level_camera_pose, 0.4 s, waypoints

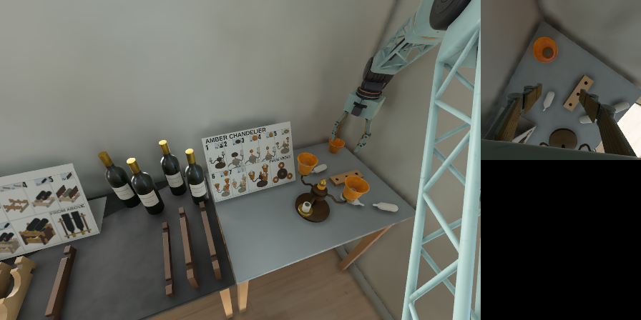R 517 609 763, -1 100 -3, 69 -1 -73, 102. Base. Camera 780, 0 69 72, 100 0 0
R629652441499600497569499427102 B500500500

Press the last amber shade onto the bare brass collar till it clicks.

R638668472500600500569500427102
